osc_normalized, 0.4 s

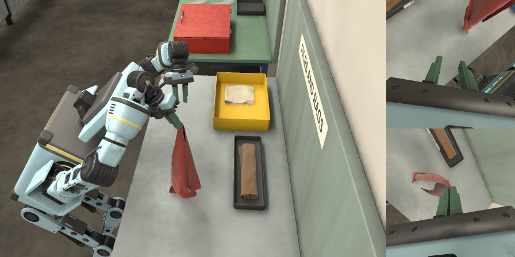R 536 -145 423, 51 4 -86, 82 -30 48, 2. L 510 133 319, 6 -43 -90, -73 -64 25, 34. Base. Camera 704 -1144 1276, -9 75 -65, 100 9 -3

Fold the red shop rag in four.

[-0.005, -0.078, 0.004, -0.165, 0.037, -0.118, 0.98, 0.005, -0.066, -0.140, -0.101, -0.109, -0.393, 0.32, 0.000, 0.000, 0.000]
